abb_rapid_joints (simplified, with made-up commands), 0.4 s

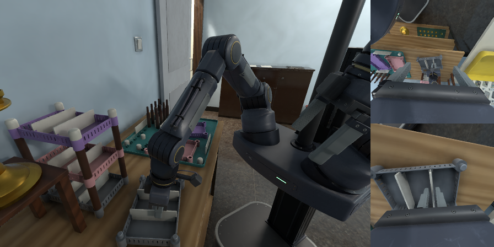R joints -26 64 -15 73 -16 47 61, 581 -46 819, 11 -8 -99, 52 86 -1, 17. L joints -10 -14 6 118 -6 60 -29, 337 158 1103, 29 -29 -91, 71 70 0, 110. Torso joints 498. Base. Camera 683 299 1273, -43 -79 -43, -88 48 0
T_ROB_R: MoveAbsJ [-26.5,63.5,-15.0,73.0,-16.5,47.3,60.9], v10, fine, tool0;
T_ROB_R: g_MoveTo 16.7;
T_ROB_L: MoveAbsJ [-10.1,-13.9,6.5,118.3,-6.0,60.1,-29.4], v10, fine, tool0;
T_ROB_L: g_MoveTo 110.0;
Set_torso [498.3];
Set_base [0.0,0.0,0.0];

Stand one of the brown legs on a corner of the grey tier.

T_ROB_R: MoveAbsJ [-25.5,53.0,-16.9,83.3,-18.2,45.5,57.8], v200, fine, tool0;
T_ROB_R: g_MoveTo 35.7;
